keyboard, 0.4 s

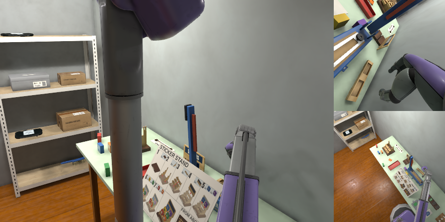R 339 609 1091, 37 92 14, -45 4 89, 29, tips 15 14 122, 15 80 123, 6 36 87, -9 31 79, -18 32 70. Base. Camera 797, 0 31 95, 100 -1 0

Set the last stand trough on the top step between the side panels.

> d5 f72 w21 k3 q11 j8 x1
